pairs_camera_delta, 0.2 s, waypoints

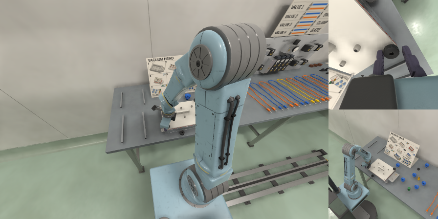R 21 82 657, 0 66 75, -31 71 -63, 39. Base. Camera 625, 0 -66 -75

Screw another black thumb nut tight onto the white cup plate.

position x=-8 y=+0 z=+0 rotation rx=+0.0 ry=-17.5 rz=-19.9 | base forward=+0 left=+0 turn_left=+0.0
